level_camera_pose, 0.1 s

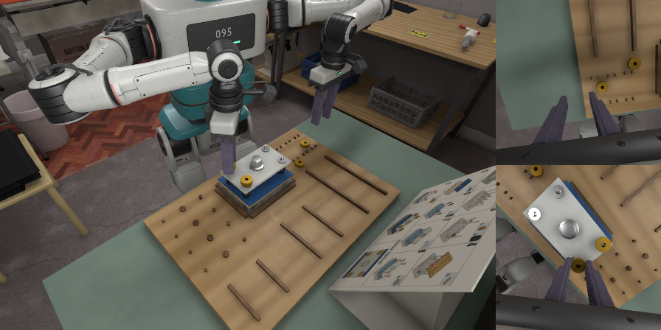R -38 496 522, 0 100 0, -11 0 -99, 27. L 228 516 752, 0 100 0, -74 0 -68, 42. Base. Camera 619, 1 69 72, 100 -1 0
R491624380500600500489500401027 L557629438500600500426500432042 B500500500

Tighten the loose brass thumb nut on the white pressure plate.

R491624380500600500447500415022
